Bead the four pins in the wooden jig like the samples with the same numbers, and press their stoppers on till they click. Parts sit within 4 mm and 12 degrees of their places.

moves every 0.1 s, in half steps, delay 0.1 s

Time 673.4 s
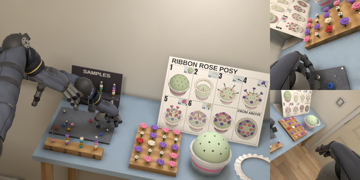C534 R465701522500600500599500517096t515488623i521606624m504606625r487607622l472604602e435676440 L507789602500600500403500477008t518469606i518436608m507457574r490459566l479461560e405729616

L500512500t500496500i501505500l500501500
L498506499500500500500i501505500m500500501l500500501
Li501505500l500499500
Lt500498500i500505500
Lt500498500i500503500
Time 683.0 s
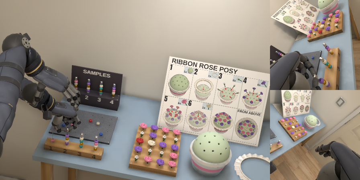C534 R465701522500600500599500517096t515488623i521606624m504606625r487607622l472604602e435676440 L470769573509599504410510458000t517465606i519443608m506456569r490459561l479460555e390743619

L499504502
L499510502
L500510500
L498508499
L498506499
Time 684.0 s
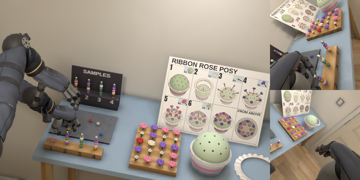C534 R465701522500600500599500517096t515488623i521606624m504606625r487607622l472604602e435676440 L470773573509599504410510458002t518466606i519442608m506456569r490459561l479460555e389744619

Lt500503500i500497500
Lt500501500i500497500m500500502r500500502l500500501
Li499498500m500501503l500501502
L500496500500498500500t500502500i499496500m500501504l500502503
L499478502500494500500r500500502
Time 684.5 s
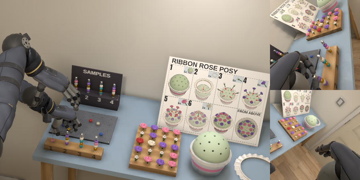C534 R465701522500600500599500517096t515488623i521606624m504606625r487607622l472604602e435676440 L469773573509600504410510457006t518468606i518438608m506457571r490459563l478461557e389744619

L500462509499490502500m500500502r500500502l500500502
L496468537497486505500m500499502r500500502
L493488567497482505500r500500502l501499501e490492531
L492524582497480505500m500500501e475498539
L492552578494480506500r500501501e467506532
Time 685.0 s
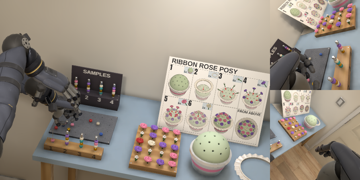C534 R465701522500600500599500517096t515488623i521606624m504606625r487607622l472604602e435676440 L468769585505600503417506445009t518470606i518435608m506456574r490459566l479461559e388743624

L494564565494480506500e469510520
L495562552497480505500e476510510
L497548539498482504500
L497532526498486504500
L499518515
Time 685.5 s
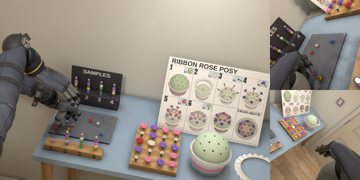C534 R465701522500600500599500517096t515488623i521606624m504606625r487607622l472604602e435676440 L467783598500600500427500432009t518470606i518435608m506457574r490460566l479461559e382745627

L499508506
L499502502
hold
hold
L505518498
L507534499t500499500
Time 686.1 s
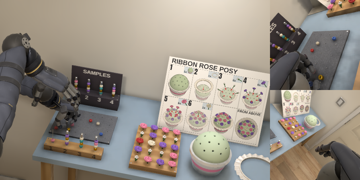C534 R465701522500600500599500517096t515488623i521606624m504606625r487607622l472604602e435676440 L467784598500600500427500432009t518470606i518435608m506457574r490460566l479461559e382745626

L505534498t500497499i500502499m500500499r500500499l500500499
L503522499t500497500i500503500m500499500r500499500l500500501
L500512500t500496500i501505500
L498506499m500500501r500500501
Li501505500
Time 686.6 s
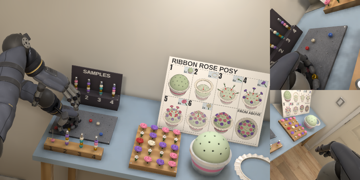C534 R465701522500600500599500517096t515488623i521606624m504606625r487607622l472604602e435676440 L468791598500600500427500432003t518466606i518439607m506456574r490459566l479461560e381746625

Lt500498500i500504500
Lt500498500
Lt500500499i500501499m500500499r500500499l500500499
L499500502m500500497r500500497l500500497
L497482501500502500500t500499498i500502499
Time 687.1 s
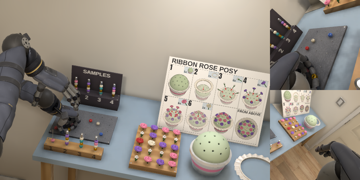C534 R465701522500600500599500517096t515488623i521606624m504606625r487607622l472604602e435676440 L468791598500600500427500432002t517466606i518442607m506457574r490460566l479461560e381746625

L497456496500504500500t500498499m500500497r500500497
L491432479500506500500m500500497r500500497l500500498
L480420462500508500500e518488505
L472418446500510500500m500500498r500499498l500499498
L466426436500508500500
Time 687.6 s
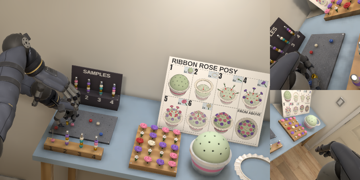C534 R465701522500600500599500517096t515488623i521606624m504606625r487607622l472604602e435676440 L464774591501600500423500436001t517466606i518442607m506457569r490460561l478460556e384744626

L462450427499508502500
L462478427501510503500
L471500444502508501500
L482514465500506500500
L491514486
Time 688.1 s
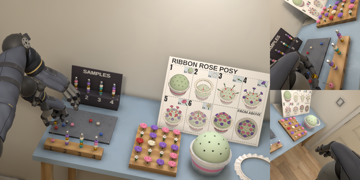C534 R465701522500600500599500517096t515488623i521606624m504606625r487607622l472604602e435676440 L456768576500600500419501441001t517466606i518442607m506457569r490459561l478460555e386746619

L497508496
hold
hold
hold
L502506501
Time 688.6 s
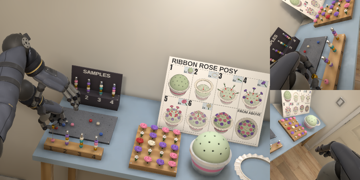C534 R465701522500600500599500517096t515488623i521606624m504606625r487607622l472604602e435676440 L456770575500600500418500442001t517466606i518442607m506457569r490459561l478460555e385747619

L502512501
L500514500
L500516500
L500528500e493502505
L498538499
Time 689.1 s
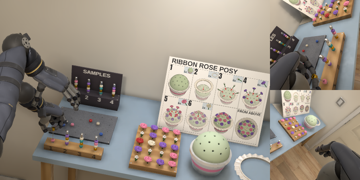C534 R465701522500600500599500517096t515488623i521606624m504606625r487607622l472604602e435676440 L456774575500600500418500442001t517466606i518442607m506457569r490459561l478460555e384748619

L497544501
L500540500
L500528500t500499500i500501500
L500514500t500501500i500499500
L500506500t500503501i500498500
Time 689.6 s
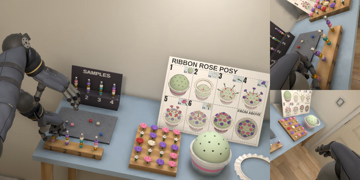C534 R465701522500600500599500517096t515488623i521606624m504606625r487607622l472604602e435676440 L456783575500600500418500442002t517466606i518442608m506457569r490459561l478460555e381749619

Li500497500
Lt500502500i500498500
Lt500500499i499498500m500500502r500500502l500500501
L500496500t500502500i499497500m500500504r500501503l500500502
L500478500500506500500m500500504r500501504
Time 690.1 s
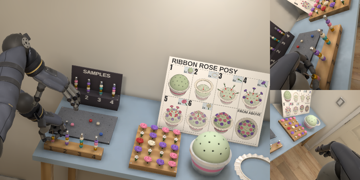C534 R465701522500600500599500517096t515488623i521606624m504606625r487607622l472604602e435676440 L456782575500600500418500443007t517469606i518437608m506457571r491460563l478460556e381749619

L500454500500510500500r500500502l500500502
L502430501500514500500m500500502r500500502
L508418507500518500500l501501502e526470523
L531440531500520500500l501501502e524464536
L558476556500520500500l500501501
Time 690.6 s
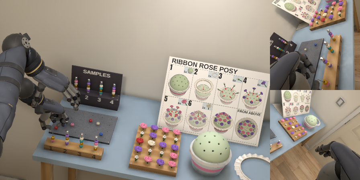C534 R465701522500600500599500517096t515488623i521606624m504606625r487607622l472604602e435676440 L459767577500600500411500454009t517470607i518436608m506457574r491460565l479460559e386743625

L572508569499520502500l500501501
L574524570500520500500
L572534569500520500500
L572540569498520499500
L570542568499520497500
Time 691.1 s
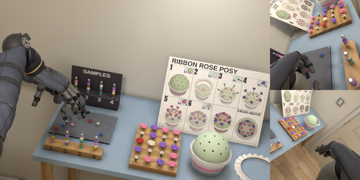C534 R465701522500600500599500517096t515488623i521606624m504606625r487607622l472604602e435676440 L480774597499600500404499473009t517470607i518436608m506457574r491460566l479461560e388737632

L569544567499520497500
L565540560499520497500
L559536555499520497500
L544528540501518498500
L529520527501512498500
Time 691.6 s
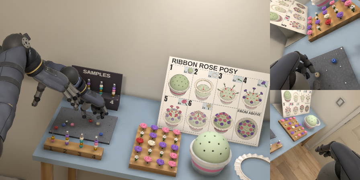C534 R465701522500600500599500517096t515488623i521606624m504606625r487607622l472604602e435676440 L494783611499600500401499489009t517470607i518436608m506457574r491460566l479461560e393732632

L515510515501506498500
L507504508
L502502501
hold
hold
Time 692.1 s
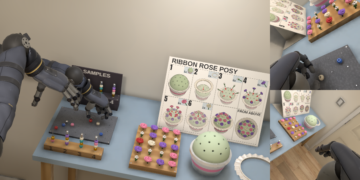C534 R465701522500600500599500517096t515488623i521606624m504606625r487607622l472604602e435676440 L496784613500600500400500492009t517470607i518436608m506457574r491460566l479461560e394732632

hold
L503518495
L506534494t500499500
L503534495t500497499i500502499m500500499r499500499l500499499
L503522499t500497500i500503500m500500501r499500501l500499500
L500512500t500496500i500505500
